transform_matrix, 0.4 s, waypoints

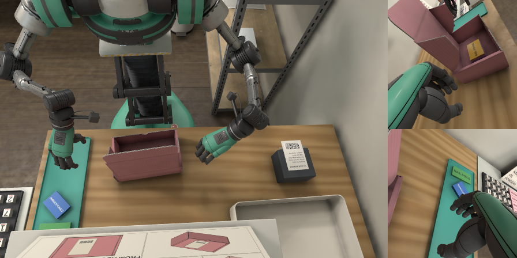R 457 -200 884, -10 3 -99, 94 -32 -11, 70, tips 15 4 124, 21 89 125, 4 89 125, -13 89 122, -27 92 108. L 488 238 902, 4 -10 -99, -29 95 -11, 25, tips 15 -26 124, 21 -67 125, 4 -66 125, -13 -67 122, -28 -69 109. Base. Camera 776 121 1696, -42 9 -90, 10 99 5
right matrix: 0.323 0.941 -0.102 0.457 0.946 -0.322 0.032 -0.200 -0.002 -0.107 -0.994 0.884; gripper: 0.070; thumb: 0.015 0.004 0.124; index: 0.021 0.089 0.125; middle: 0.004 0.089 0.125; ring: -0.013 0.089 0.122; little: -0.027 0.092 0.108
left matrix: -0.955 -0.294 0.041 0.488 -0.296 0.949 -0.103 0.238 -0.009 -0.111 -0.994 0.902; gripper: 0.025; thumb: 0.015 -0.026 0.124; index: 0.021 -0.067 0.125; middle: 0.004 -0.066 0.125; ring: -0.013 -0.067 0.122; little: -0.028 -0.069 0.109
base: 0.000 0.000 0.000

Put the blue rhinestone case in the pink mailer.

right matrix: 0.696 0.718 0.000 0.589 0.718 -0.696 0.001 -0.278 0.000 -0.001 -1.000 0.846
left matrix: -0.955 -0.293 0.041 0.488 -0.296 0.950 -0.103 0.238 -0.008 -0.111 -0.994 0.902; gripper: 0.026; index: 0.021 -0.067 0.126; little: -0.027 -0.069 0.109
